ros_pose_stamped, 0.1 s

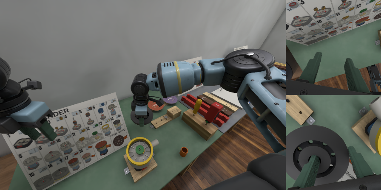R 502 -114 154, 2 -1 -100, -96 28 -2, 55. L 422 222 279, -1 0 -100, -32 -95 0, 44. Base. Head -16 36. Camera 169 -24 565, 77 -22 -59, -28 -96 0
right_pose: {position: {x: 0.5022, y: -0.1140, z: 0.1543}, orientation: {x: -0.599, y: 0.800, z: -0.011, w: 0.004}}
right_gripper: {position: 0.0552}
left_pose: {position: {x: 0.4219, y: 0.2218, z: 0.2793}, orientation: {x: -0.986, y: 0.164, z: 0.004, w: 0.000}}
left_gripper: {position: 0.0443}
base: {forward: 0.0000, left: 0.0000, turn_left: 0.000}
head: {pan: -0.280, tilt: 0.637}

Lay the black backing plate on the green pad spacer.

right_pose: {position: {x: 0.4470, y: -0.1002, z: 0.1693}, orientation: {x: -0.524, y: 0.852, z: -0.008, w: 0.000}}
right_gripper: {position: 0.0415}
left_pose: {position: {x: 0.4216, y: 0.2219, z: 0.2786}, orientation: {x: -0.986, y: 0.164, z: 0.005, w: 0.000}}
base: {forward: 0.0000, left: 0.0001, turn_left: 0.000}
